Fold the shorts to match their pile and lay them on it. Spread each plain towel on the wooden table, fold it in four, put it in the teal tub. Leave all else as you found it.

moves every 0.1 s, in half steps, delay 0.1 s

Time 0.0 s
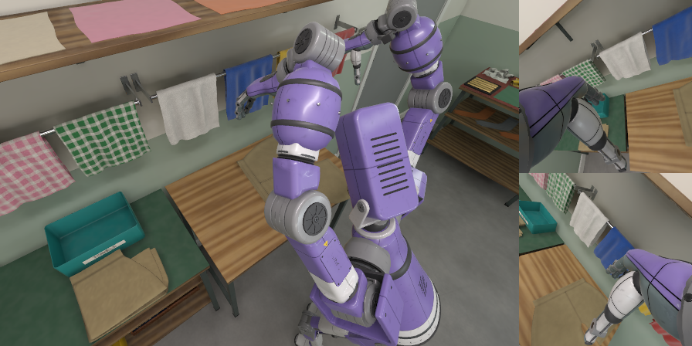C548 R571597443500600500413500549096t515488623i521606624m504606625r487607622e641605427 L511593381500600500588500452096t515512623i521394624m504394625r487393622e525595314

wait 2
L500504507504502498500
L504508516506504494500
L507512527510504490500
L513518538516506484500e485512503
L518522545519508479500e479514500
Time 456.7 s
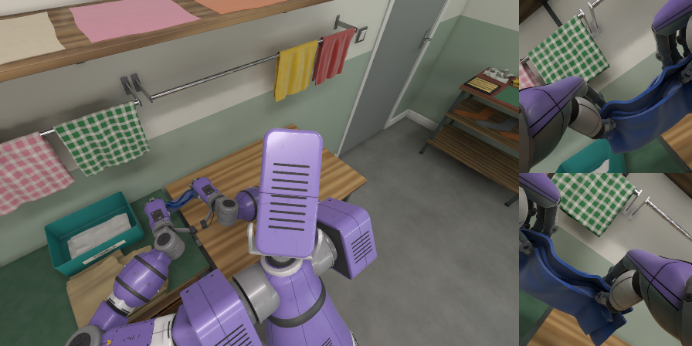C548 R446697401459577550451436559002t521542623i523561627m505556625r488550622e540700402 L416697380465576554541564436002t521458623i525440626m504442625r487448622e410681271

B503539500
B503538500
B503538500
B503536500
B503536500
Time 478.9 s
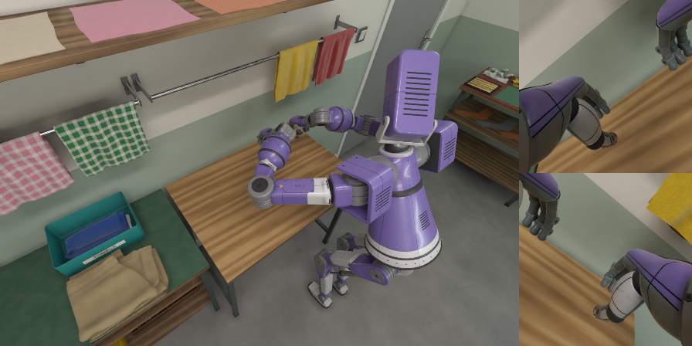C548 R553709504491599511437486577035t515522624i521572626m504572625r488573622e641691501 L520709482493599512553514417035t515478624i521428626m504428625r487428622e511675385

R507498504504500505500 L505496503505502503500
R516494509508498507500 L512494507510502506500
R528492516512496511500 L520492509515504506500
R536488521516496516500 L527490513520504509500
R543486525519496518500 L529486517522504513500
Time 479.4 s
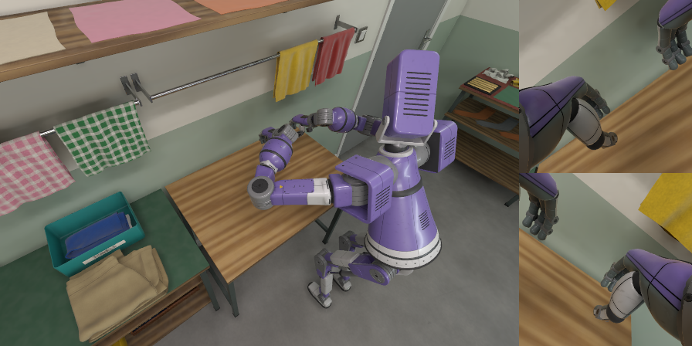C548 R556708507486598516437478575035t515522624i521572626m504572625r488573622e647692503 L523708484490598519551521417035t515478624i521428626m504428625r487428622e512676384

R548484528521496519500 L535484520527506513500
R549486531520496521500 L535486520527506513500
R549486531520496521500e590502504 L536488518527506513500
R551486532522494522500 L536486521529506514500
R551486532522494522500 L536486521529506514500
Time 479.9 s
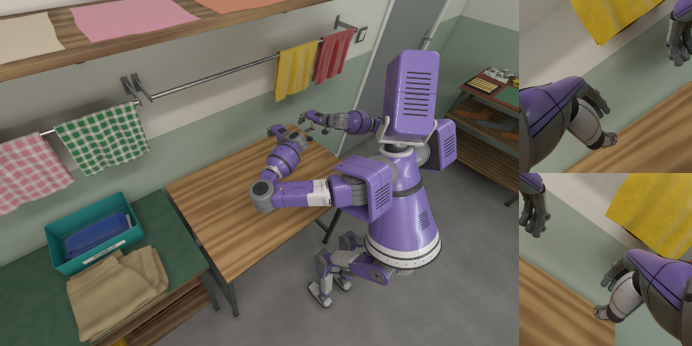C548 R568704515467588533441453566035t515522624i521572626m504572625r488573622e668694505 L531704490480588542543547423035t515478624i521428626m504428625r487428621e513682385

R549486531522496522500 L535486520527506513500
R546488529522496522500 L533486519527506513500e510524510
R541488526522496522500 L529488517527506513500
R539488525523496520500 L528488516527508513500
R535488523523496520500 L523488516529506514500
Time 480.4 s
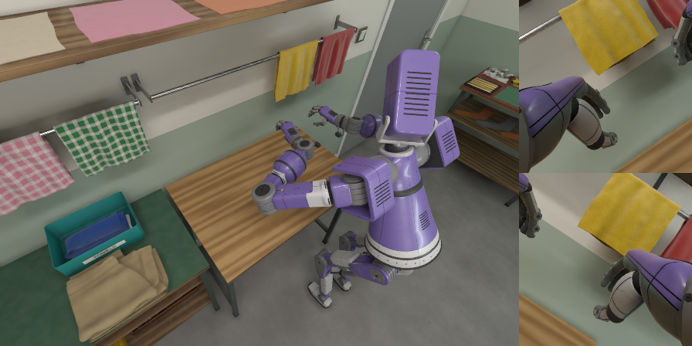C548 R580699524448571548451429550035t515522624i521572626m504572625r488572622e692695500 L540699496473571565531570436035t515478624i521428626m504428625r487428621e516689388

R528488519520494521500 L521488515529506514500
R520488516520494521500e534506481 L519488511526506515500
R516488512522496522500e523512481 L516488509527504513500e511522502
R513488510522500522500 L511490509529502514500
R509488508522504522500 L509488508529498514500
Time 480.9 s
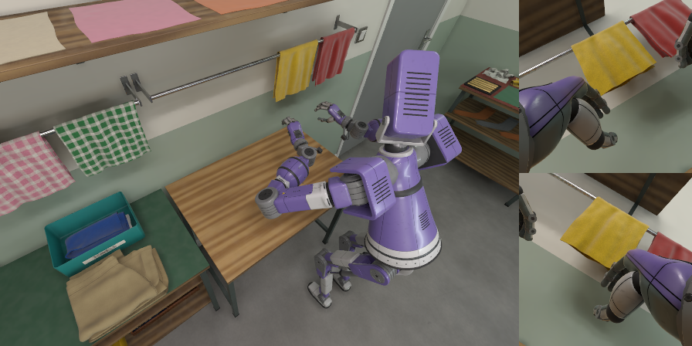C548 R587694529434548558464412532035t515522624i521572626m504572625r488572622e703696494 L546695500469548582518588455035t515478624i521428626m504428625r487428621e520697389

R506490506524504523500 L509490508530496513500
R505490507524504523500 L507488508528496512500
R505490507522504522500 L507488508527496513500
R503488506522504522500 L507488508529496514500
R500488507522504522500 L505490507530496513500e515514522
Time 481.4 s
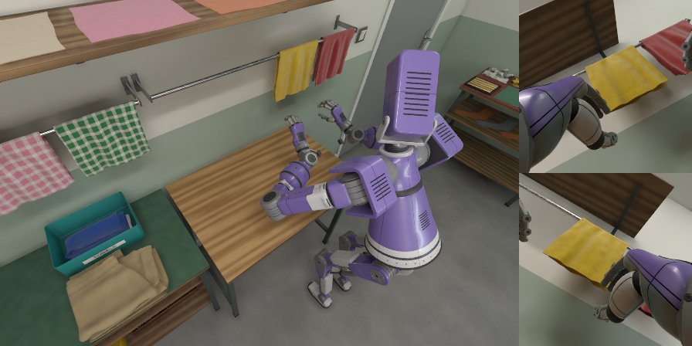C548 R589690531429520567484402513035t515522624i521572626m504572625r488572622e702705488 L548690503462521590507598480035t515478624i521428626m504428625r487428621e525705392

R500490507522504522500 L504490509530498513500
R500490507522504522500 L503490511527498513500
R500488507522504522500 L504490509527496513500
R500488507522504522500 L504488509527496513500
R499490506522504522500 L503490511528496512500
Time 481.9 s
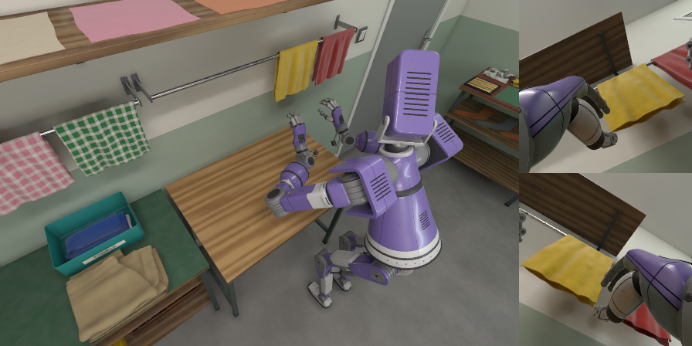C548 R589686533430491571505400492035t515522624i521572626m504572625r488572622e695711487 L549686505458491590494600508035t515478624i521428626m504428625r487428621e530709398

R498490508522504522500 L501490510528496512500
R499488509522504522500 L501490510527496513500
R499488509522504522500 L500488512527496513500
R498490508522504522500 L502488513530496513500
R498490508519502518500 L503490511526498511500
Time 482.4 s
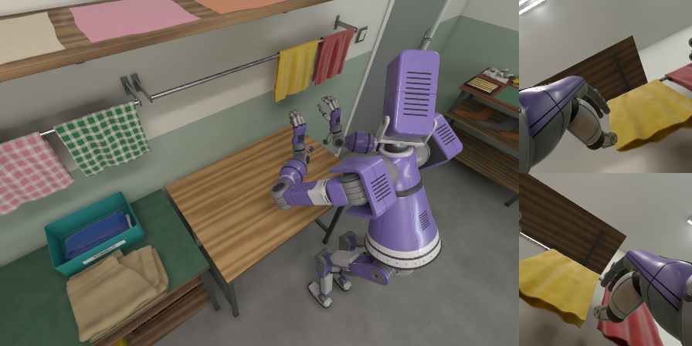C548 R590682535438462568525408471035t515522624i521572626m504572625r488572622e684714488 L550682507458462583481592533035t515478624i521428626m504428625r487428621e535710409

R498490508518502517500 L502490508522498510500
R499492506513502514500 L500492507517498507500
R500494504508502509500 L501496505511498504500
L501496503507498504500
R500500500502500501500
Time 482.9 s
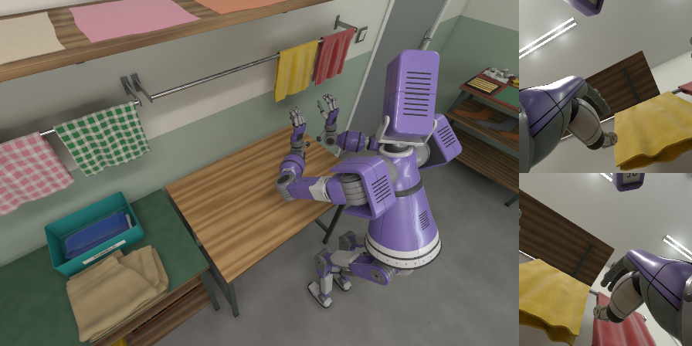C548 R589679536446443562537418457035t515522624i521572626m504572625r488572622e674714490 L550679509461444573473583550035t515478624i521428626m504428625r487428621e541709418

R500500500
hold
R499500502
R495500504501500498500 L497500505
R490500506 L494500510
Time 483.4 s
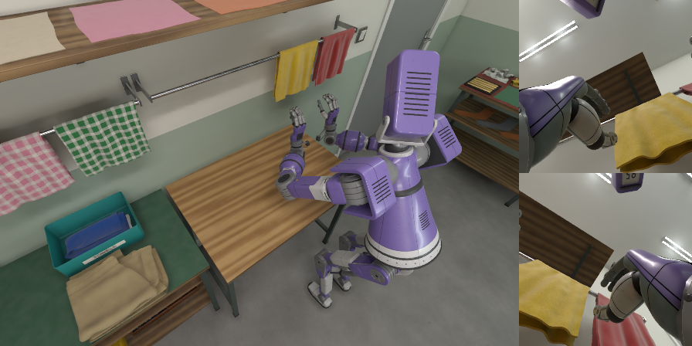C548 R589679537446443562537418457035t515522624i521572626m504572625r488572622e673714490 L550679509461443572472582550035t515478624i521428626m504428625r487428621e541709418

R481500510504498498500 L491498516500498500500
R476498514505498496500 L489498519502498501500
R472498516506498494500 L489498523503498499500
R467498518506496494500 L487500527
R468498519506496494500 L486500529502498501500
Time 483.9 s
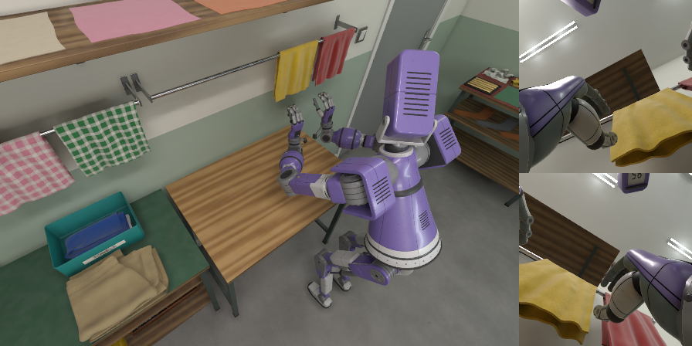C548 R583678540443442558535419453035t515522624i521572626m504572625r488572622e668712492 L548678515460441571472581551035t515478624i521428626m504428625r487428621e543708423

R468498519506496494500 L485498526
R469496521508498493500 L487496527500498500500
R472494521506498494500 L487498527500496500500
R474494522502498497500 L484494528
R474492524501498498500 L484492528
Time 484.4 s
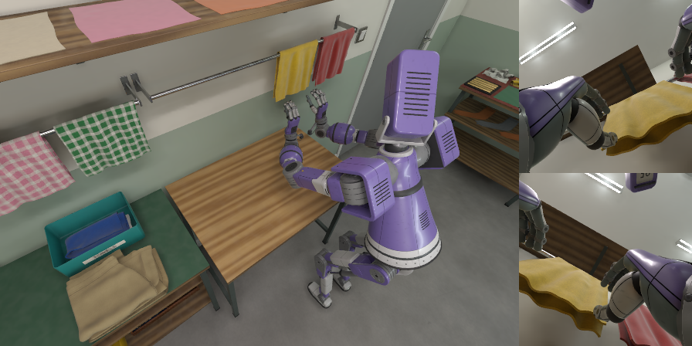C548 R574677545438442553533420450035t515522624i521572626m504572625r488572622e657708496 L543678522459440569469580551035t515478624i521428626m504428625r487428621e549704431

R475490523 L485490526
R481490521 L487490522
R486492517 L490492517
R490494510 L493494512
hold
